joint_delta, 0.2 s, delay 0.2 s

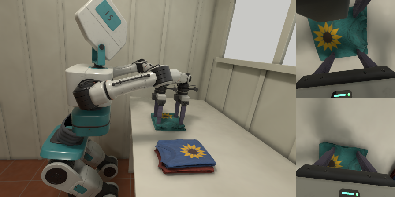R joints 110 4 -115 60 -61 81 54, 553 -31 32, 1 0 -100, -7 -100 0, 90. L joints 106 9 -97 91 106 -85 76, 416 -22 31, 0 0 -100, -7 -100 0, 90. Torso joints 204. Base. Camera 149 -900 434, 21 93 -29, 98 -19 9

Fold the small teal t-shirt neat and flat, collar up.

R500504499503499500500500 L499497500499499501502500 B500500500
